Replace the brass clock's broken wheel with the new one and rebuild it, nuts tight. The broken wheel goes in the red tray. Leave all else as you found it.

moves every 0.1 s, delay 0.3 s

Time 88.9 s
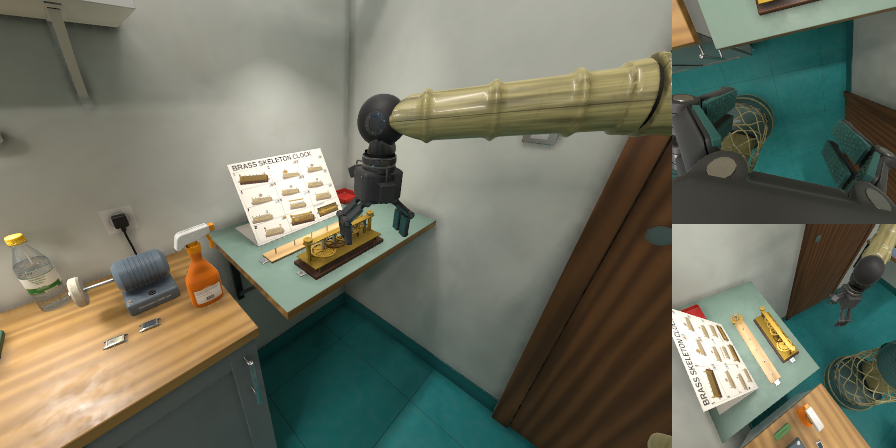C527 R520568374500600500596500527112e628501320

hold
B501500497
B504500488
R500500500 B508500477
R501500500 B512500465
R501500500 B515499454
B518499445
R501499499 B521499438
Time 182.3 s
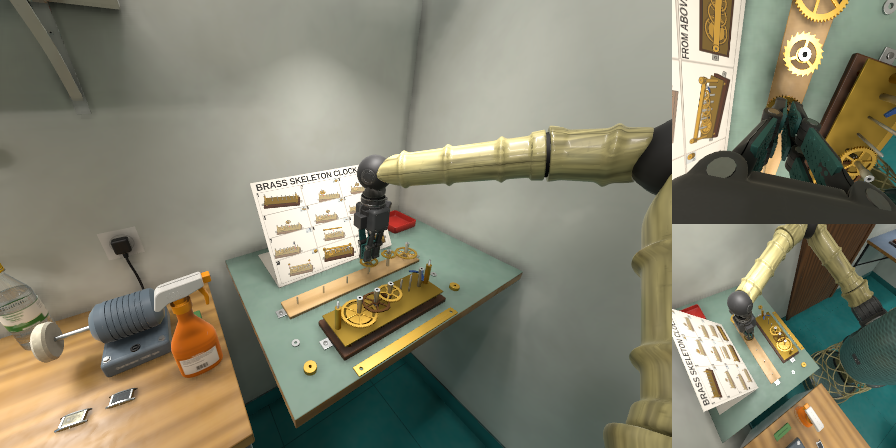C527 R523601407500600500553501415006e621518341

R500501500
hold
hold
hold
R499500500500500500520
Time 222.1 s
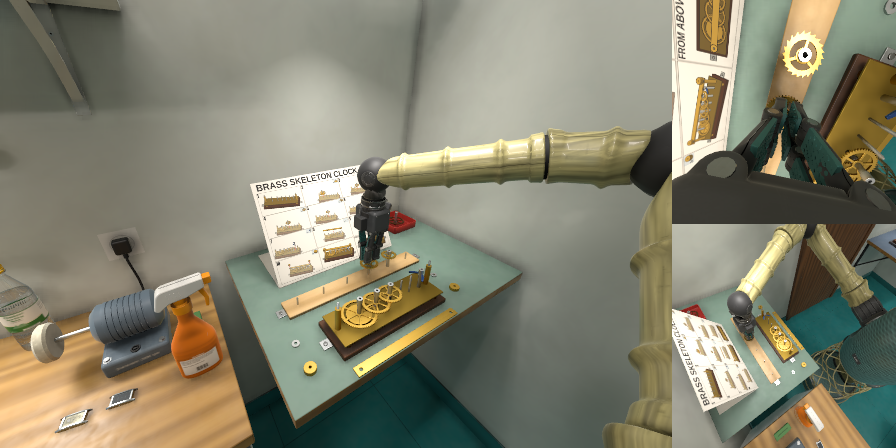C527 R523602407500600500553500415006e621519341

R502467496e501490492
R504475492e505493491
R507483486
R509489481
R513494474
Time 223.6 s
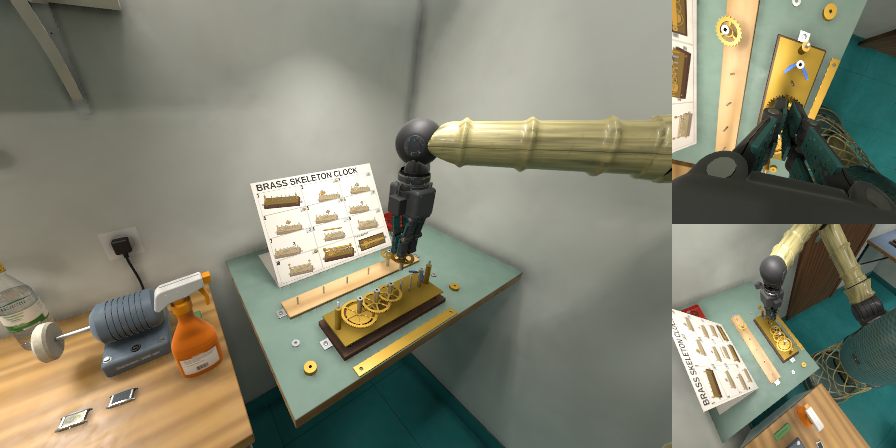C527 R539577379500600501553501415006e644519319

hold
hold
hold
hold
R499501500
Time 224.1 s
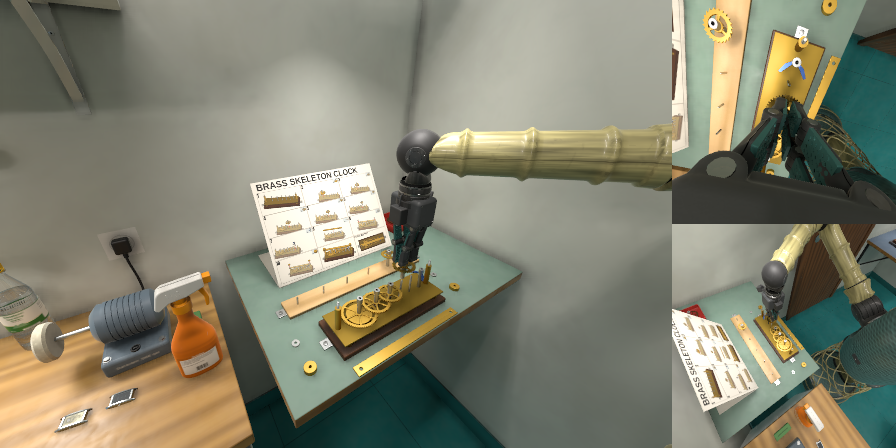C527 R540582377500600500553500415006e645520319

R499503500
R500504500
R500504500
R500505500
R499505500
R499505499e502505502
R499505499
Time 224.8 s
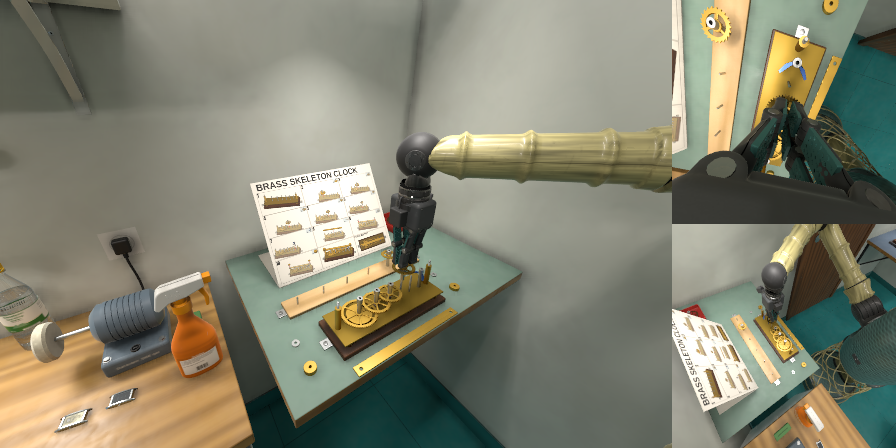C527 R540584377500600500553500415006e645521319

R500505500
R499504500
R499504499
R500505499
R500505500
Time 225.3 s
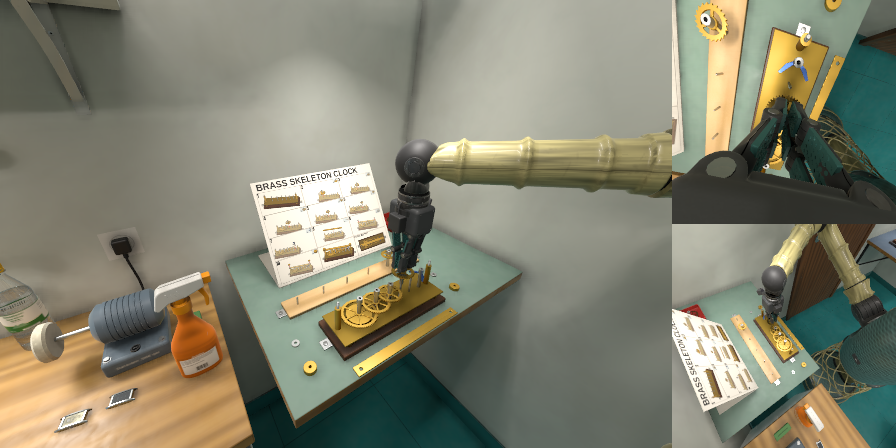C527 R540587377500600500553500415006e645522320

R500505500
R499505500
R499505499
R499504499
R500504500
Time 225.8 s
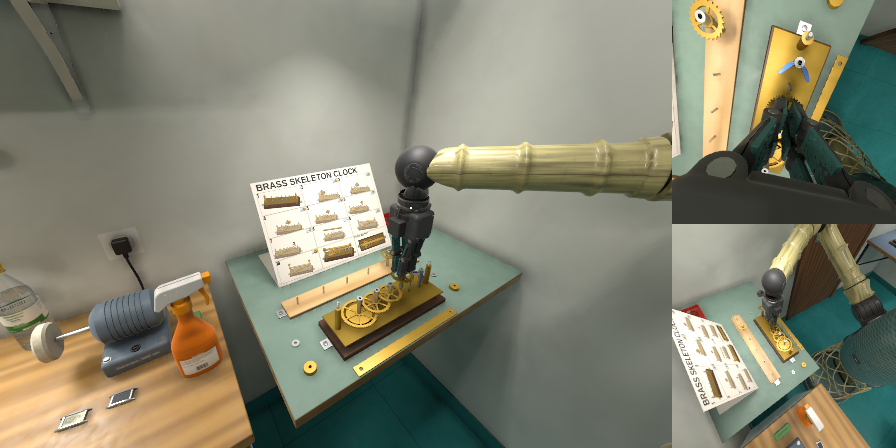C527 R540590377500600500553500415006e645523320

R500505500
R499505500
R499504500
R499504499
R500504499
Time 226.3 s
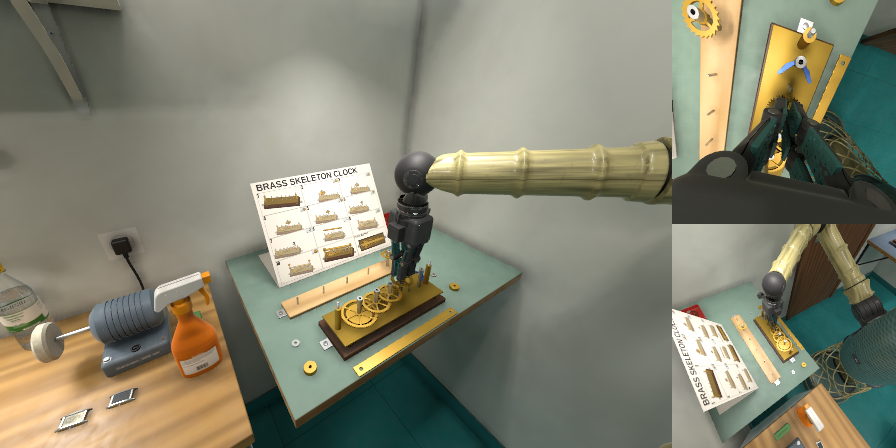C527 R540593377500600500553500415006e645523321

R500505500
R499505500
R499505500
R499503500e502505502
Re502504501
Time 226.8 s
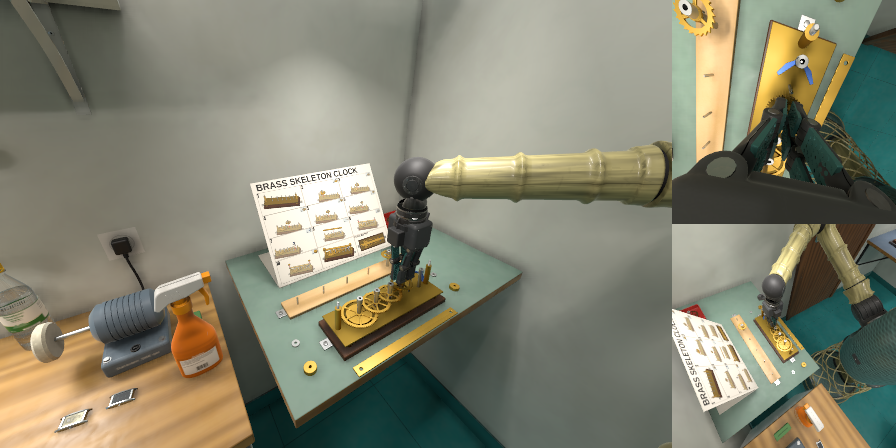C527 R540595377500600500553500415006e645524321

hold
R499500499
hold
hold
R500500500500500500520
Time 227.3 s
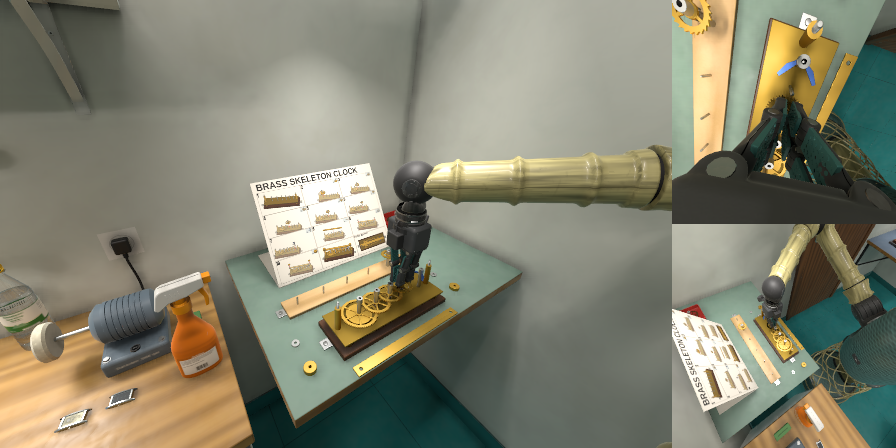C527 R540597377500600500553500415006e646525322

hold
hold
hold
R499498499
R499492499
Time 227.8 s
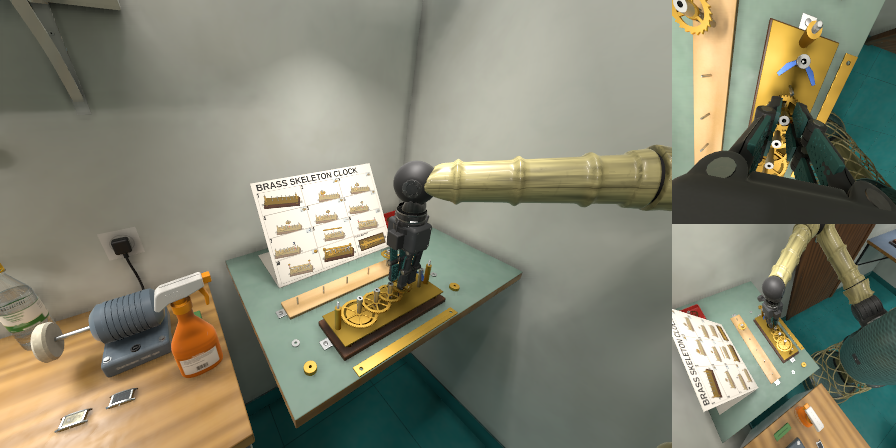C527 R540597377500600500553500415026e646525322

R499486500
R500478502
R500474504
R499478510e496494501
R499487519
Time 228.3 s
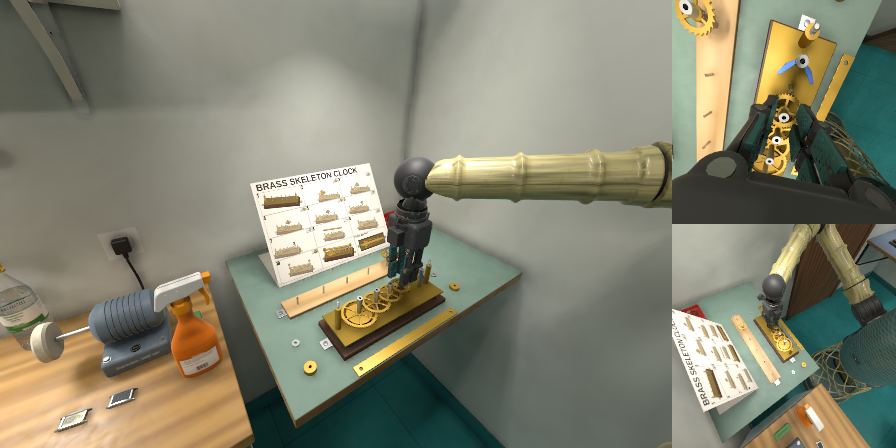C527 R540594377500600500553500415026e645524321

R500495532
R500498542e483496516
R499499548e480497520
R500501550e479497521
R500501547e479497519
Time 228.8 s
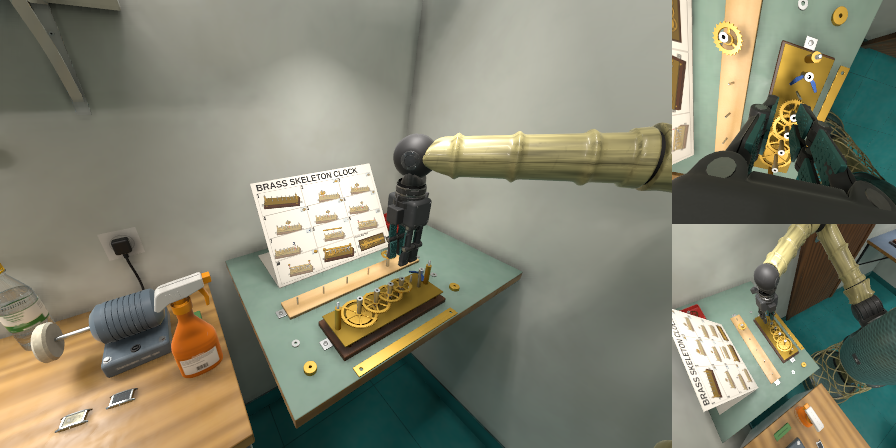C527 R540585386500600500553500415026e642520323

R500501542e481499517
R500505531e486501514
R500511521e491503511
R500522511e496507508
R499530505e500510507
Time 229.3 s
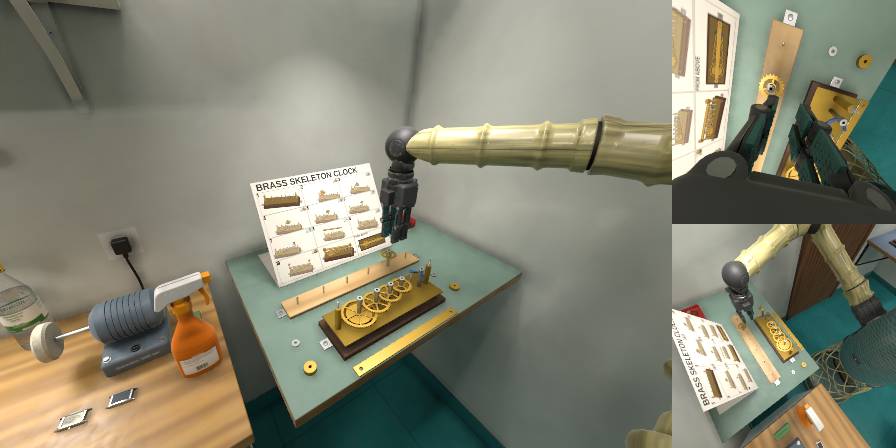C527 R539585409500600499553500415026e631519333

R499532501e501511506
R499528500e502509504
R500519499
R500509499
hold
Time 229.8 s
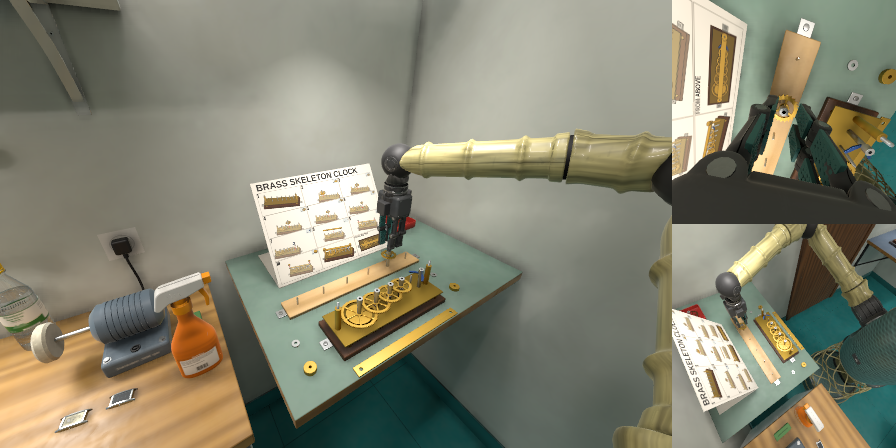C527 R539596417500600500553500415026e628523338

hold
R499500500500500500474
hold
hold
hold
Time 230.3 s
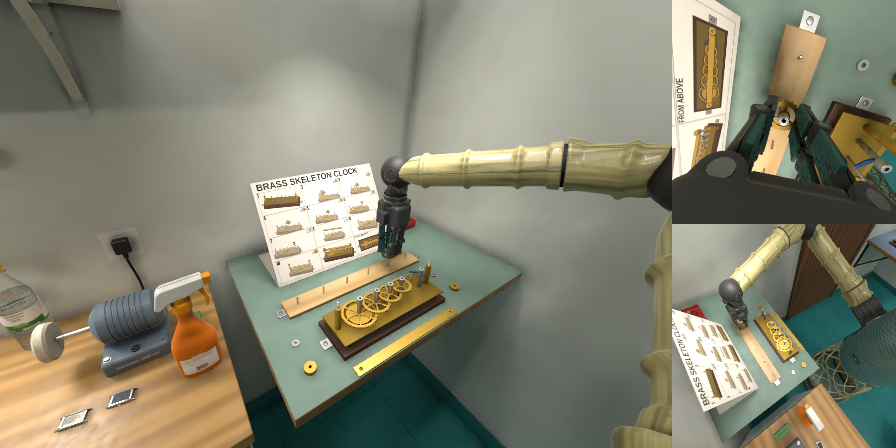C527 R539603417500600500553500415026e628524339

hold
hold
R499494500
R499487500
R499475500
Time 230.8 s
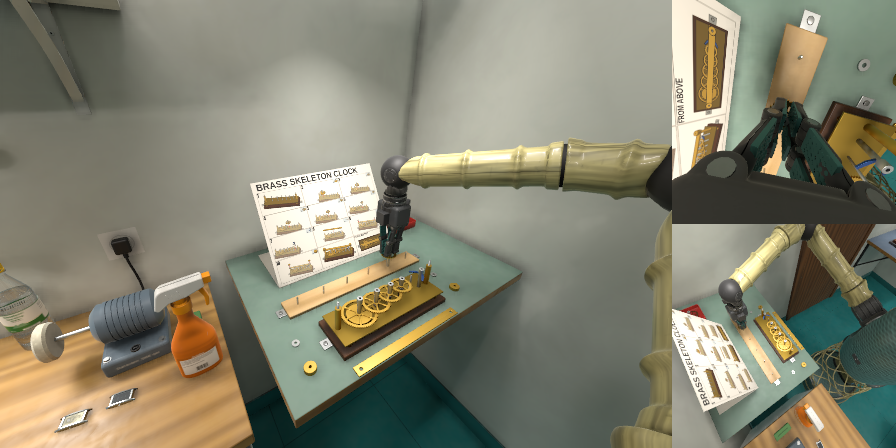C527 R539603417500600500553500415006e628524339

R500465499e500491494
R500460499e500490493
R500461498e499488493
R500467495e500489493
R501474491e503492492
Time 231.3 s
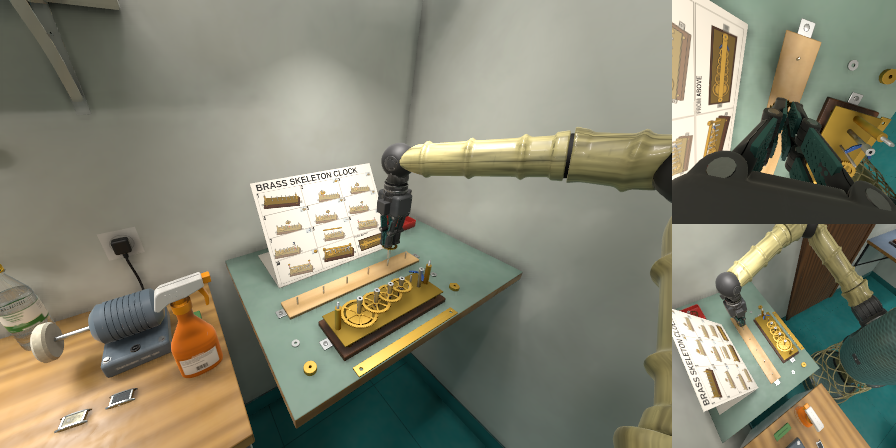C527 R539593417500600500553500415006e628521337

R502484485e507496490
R504490480e511499488
R505494470e518502484
R507497461e523504480
R508499455e526507478
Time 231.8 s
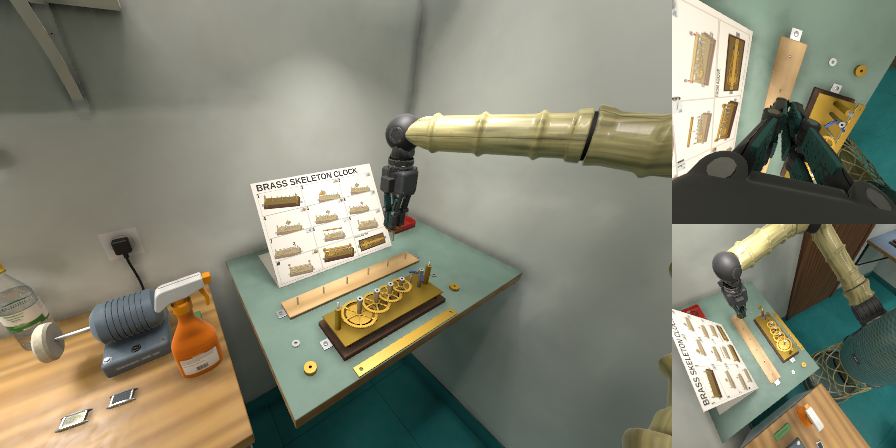C527 R540578413500600501553501415006e630517333

R509500454e527509477
R508501458e524510479
R507504465e519510484
R504510477e513509491
R501514488e508508497
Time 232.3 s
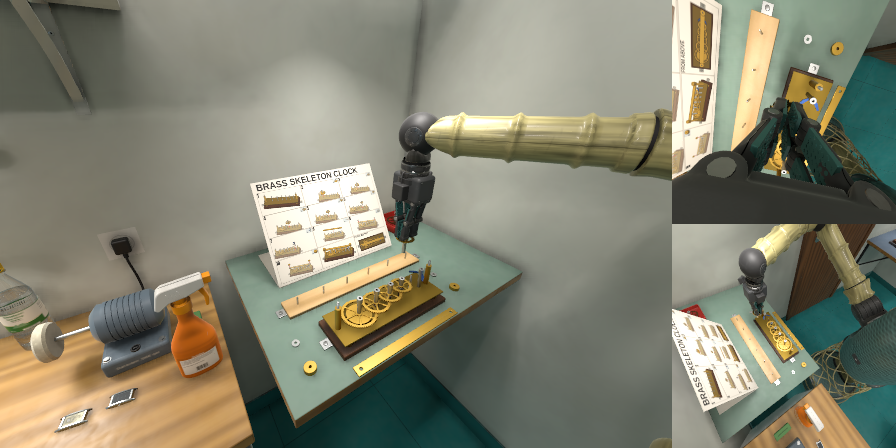C527 R544576393500600501553501415006e642519322

R500513495
R500508498
R500503499
hold
hold
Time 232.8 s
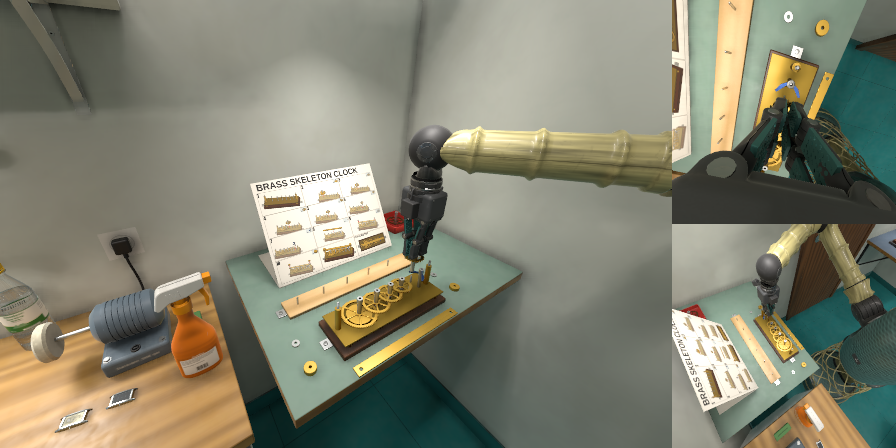C527 R547582382500600500553500415006e648524317

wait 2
R499500500
R499502500
R499504500
R500505500
R500505500
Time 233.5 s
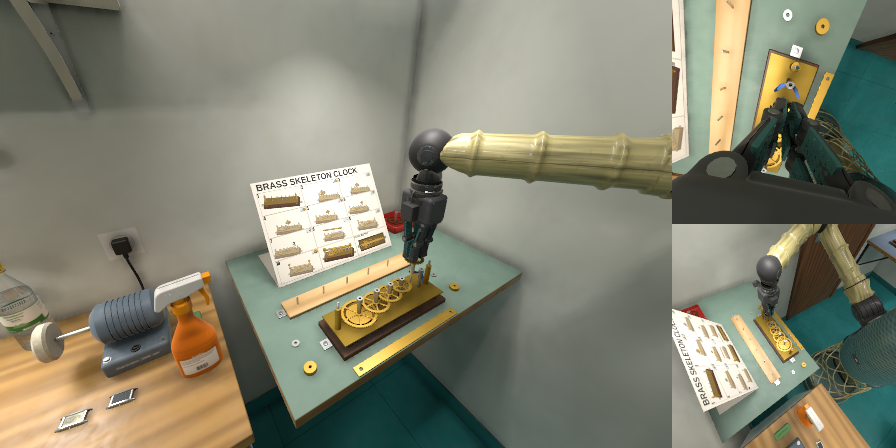C527 R547583382500600500553500415006e648524317

R499505499
R499505499
R499504500
R500504500
R500505500
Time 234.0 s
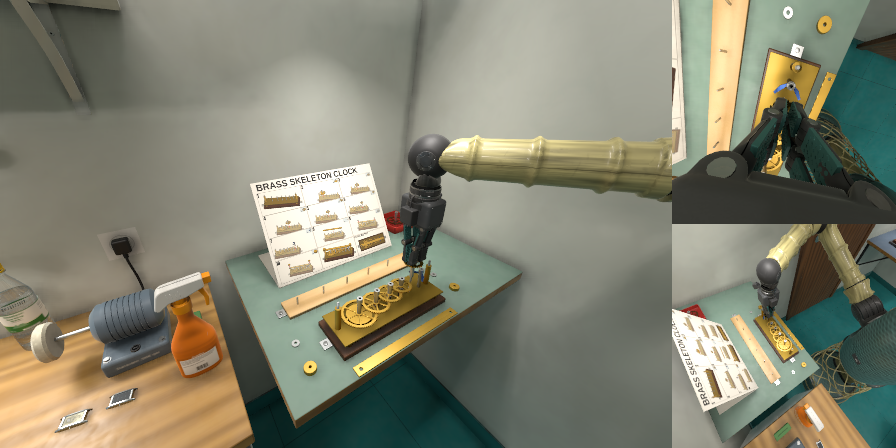C527 R547585382500600500553500415006e649525318

R499505500
R499504500
R499504500
R500505499
R500505499
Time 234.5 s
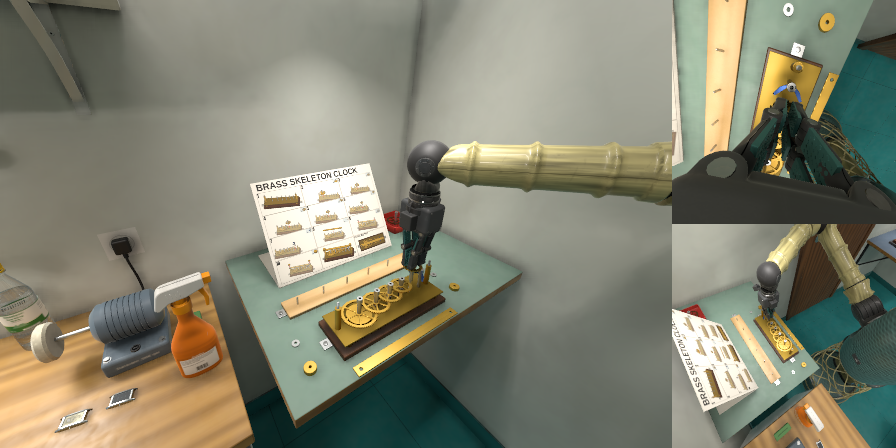C527 R547588382500600500553500415006e649526318

R499505500
R499505500
R499505500
R500505500
R500505500
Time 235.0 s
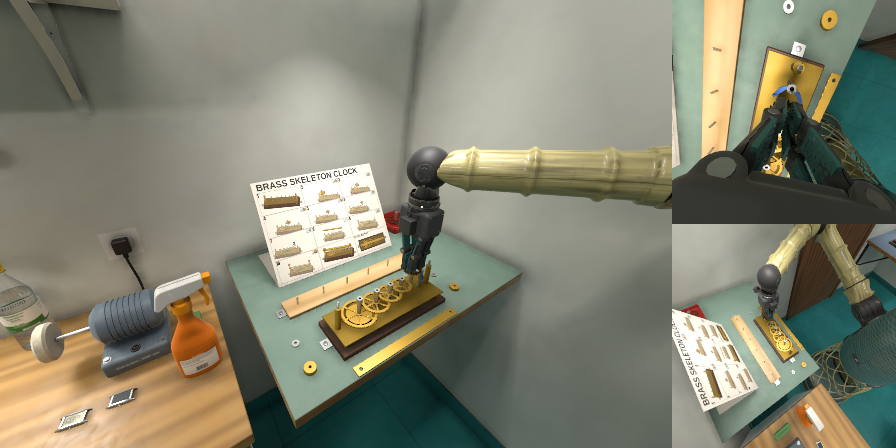C527 R547591382500600500553500415006e649526319

R499505500e502505502
R499504500
R500504500
R500505500
R499505500
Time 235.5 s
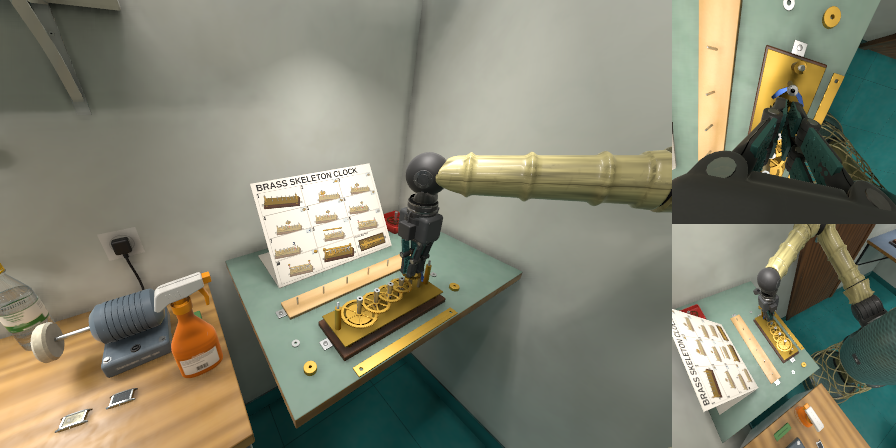C527 R547594382500600500553500415006e649528319

R499505500
R499504500
hold
hold
R500500500500500500520
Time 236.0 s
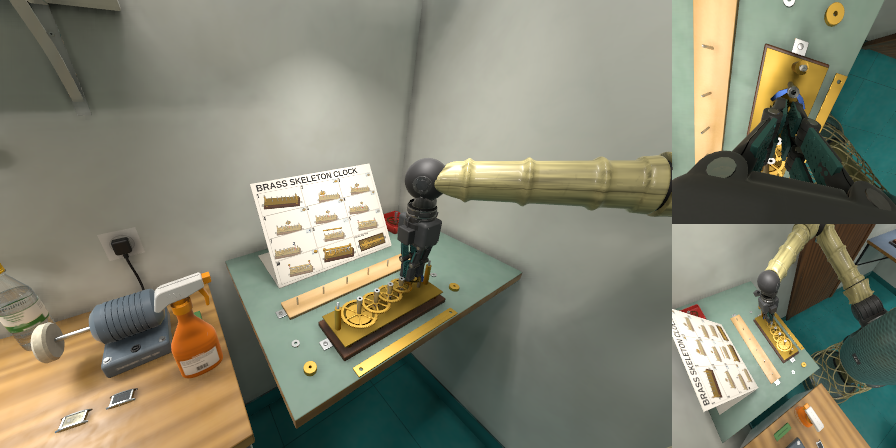C527 R547597382500600500553500415006e649529320

hold
hold
hold
R499498500
R499492500
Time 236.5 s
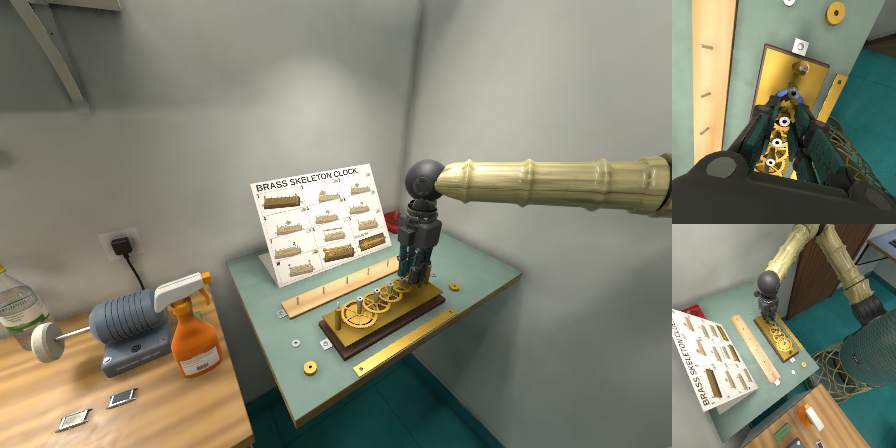C527 R547597382500600500553500415026e649529320

R499485499501500500514
R499478497
R498475494e500494495
R496479488e501496495
R494486480e502497494
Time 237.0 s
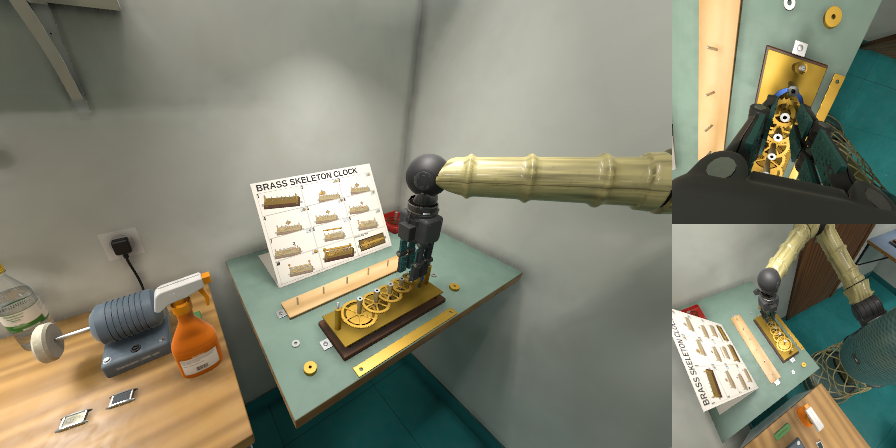C527 R547593382500600501553501415034e649528319

R491492470e504498492
R489497461e504499492
R488499457e505498491
R488500457e504497492
R489503464e502498495
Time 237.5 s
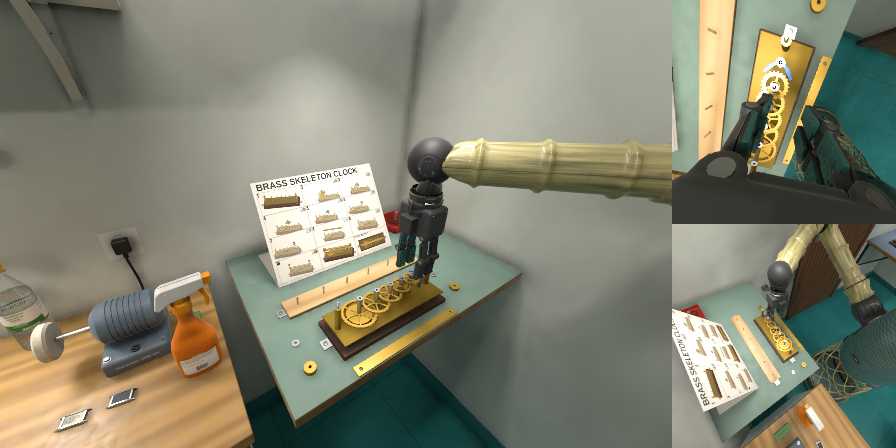C527 R544585371500600501553501415040e650525316

R492508473
R495514483
R496521489
R497533494
R499541498e500514510
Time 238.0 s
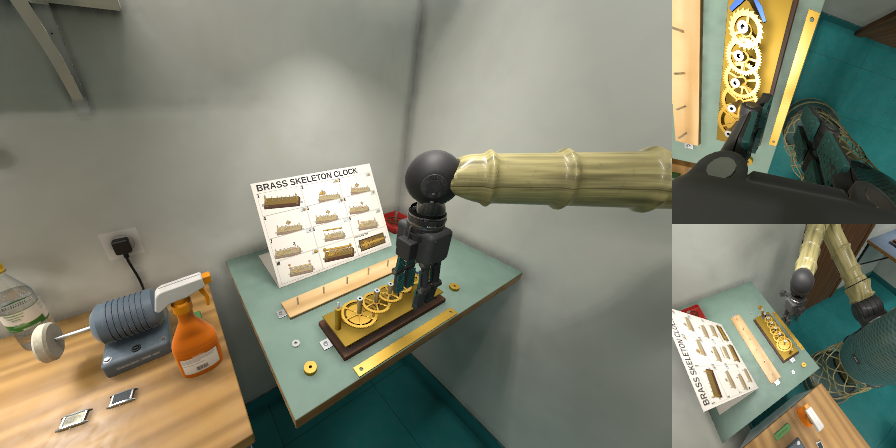C527 R539588352500600502553501415040e652525312

R500541500e501515511
R500533501e500511509
R500520499
R499509499
R499503500
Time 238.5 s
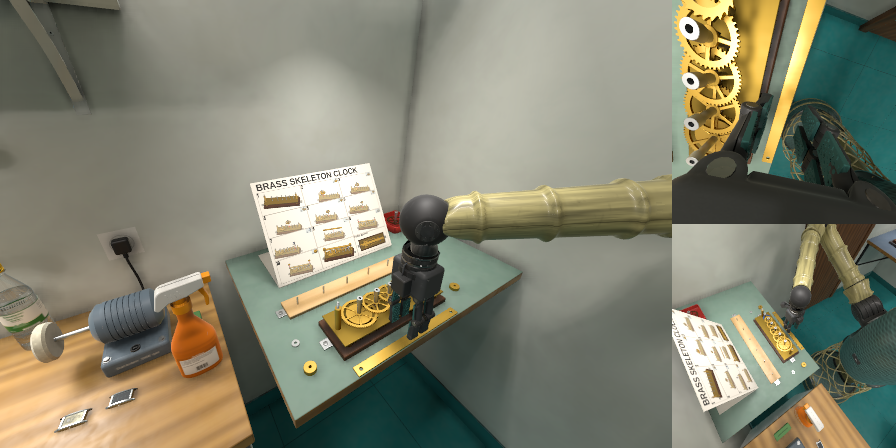C527 R538604350500600501553501415040e652529316

hold
hold
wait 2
R500504499500500500491
R499509499
R499514500
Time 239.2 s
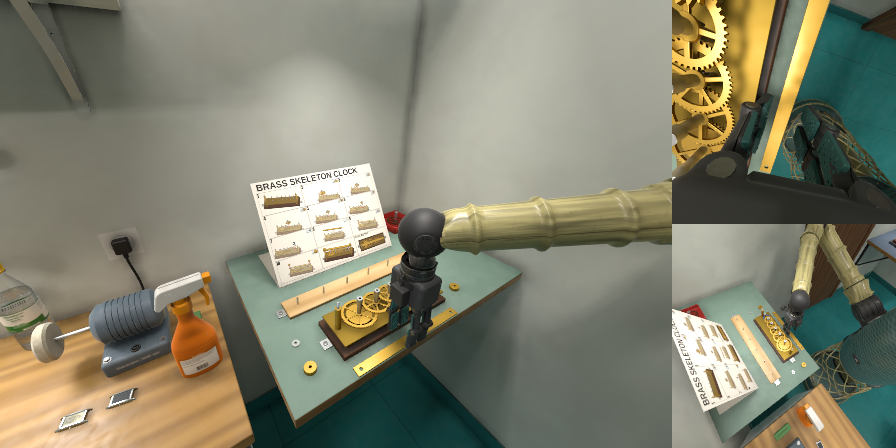C527 R538610350500600501553501415040e652531317

R499516500
R500512499
R500507500
hold
R499501499
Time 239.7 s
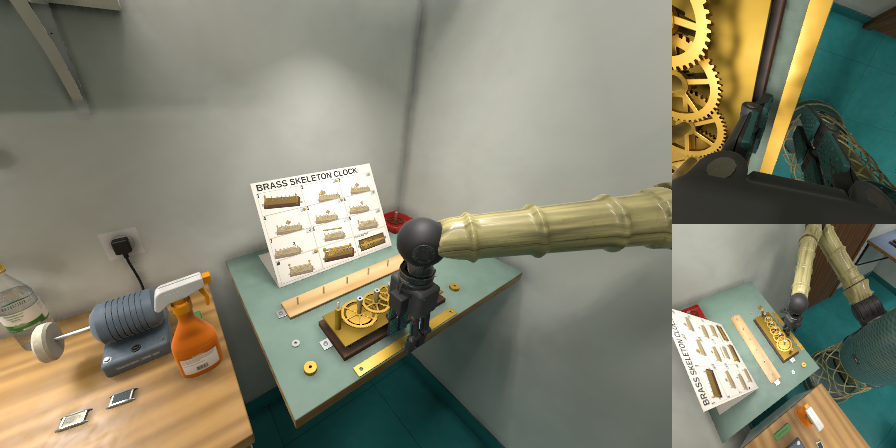C527 R538616350500600501553501415036e651531319

R499500499500499500469
hold
R500500500
hold
hold
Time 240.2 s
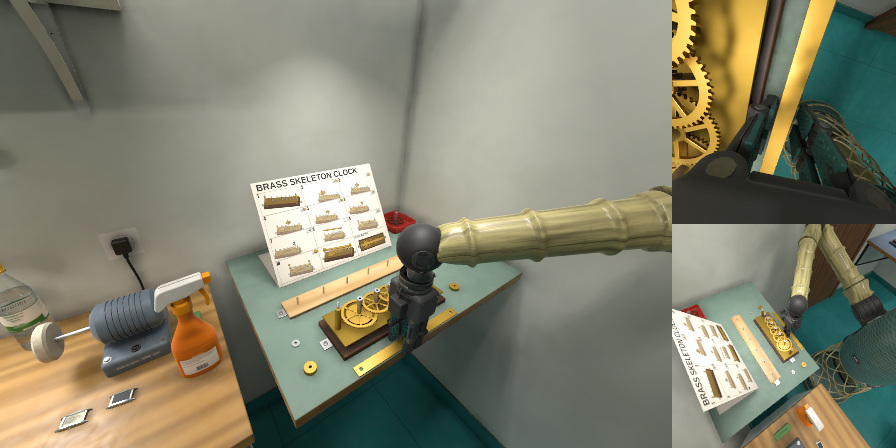C527 R538618350500600501553501415028e651532319

hold
R500493500e502501498
R500484500e502499496
R499469500e502493492
R499457500e501490490
R499453500
